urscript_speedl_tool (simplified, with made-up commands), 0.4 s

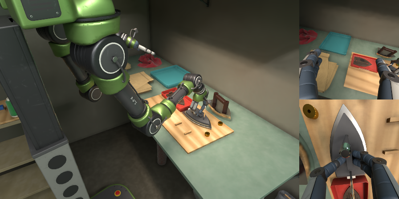R 253 689 897, -3 100 -2, -89 -4 -46, 15, tips 0 -17 145, 12 16 147, -12 16 146. L -45 387 1140, 65 58 50, 61 -1 -79, 126, tips 0 75 145, 12 -74 147, -12 -74 147. Base. Camera 1646, -2 55 84, 100 4 0

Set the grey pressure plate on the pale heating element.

right: speedl(in_tool([0.000, 0.000, 0.000, 0.00, 0.00, 0.00]), a=5)
right: rq_move(196)
right: set_thumb([0.000, -0.014, 0.000])
right: set_index([0.000, 0.014, 0.000])
right: set_middle([0.000, 0.014, 0.000])
left: speedl(in_tool([0.000, 0.000, 0.000, 0.00, 0.00, 0.00]), a=5)
left: rq_move(0)
left: set_thumb([0.000, 0.000, 0.000])
left: set_index([0.000, 0.000, 0.000])
left: set_middle([0.000, 0.000, 0.000])
set_base([0.000, 0.000, 0.000])
